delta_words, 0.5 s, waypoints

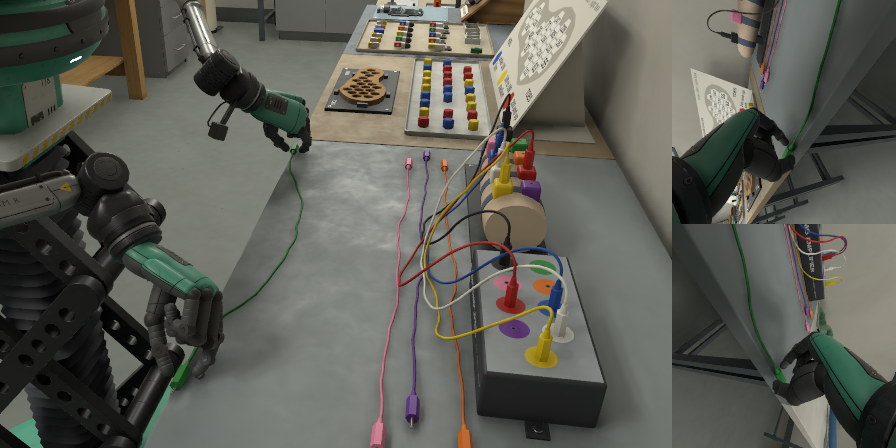R -164 494 554, -4 82 -58, 100 0 -6, 10, tips 15 29 124, 15 65 125, 6 44 71, -10 41 62, -22 41 56. L -76 494 1171, 11 82 56, -98 1 18, 8, tips 15 -31 123, 16 -63 125, 7 -44 66, -10 -42 59, -22 -41 53. Base. Camera 508, 1 49 87, 100 -1 0

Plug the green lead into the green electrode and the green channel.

R down 2 tipnear 9 cw 4 tipright 9 open 1t500500500i500500500m500500502r500500503l500500502 L left 1 down 2 tipaway 6 ccw 3 tipright 11 open 1t500501501i499499501m500501507r500500503l500500503 B500500500
